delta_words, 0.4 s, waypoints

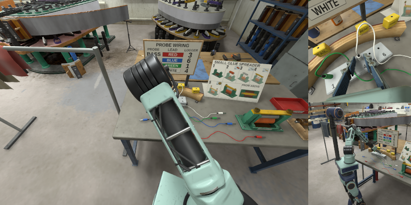R 135 631 628, 25 71 66, 93 1 -36, 32. Base. Camera 710, 0 74 67, 100 0 0

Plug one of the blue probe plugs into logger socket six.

R up 44 near 42 tipnear 6 ccw 5 tipright 9 B500500500
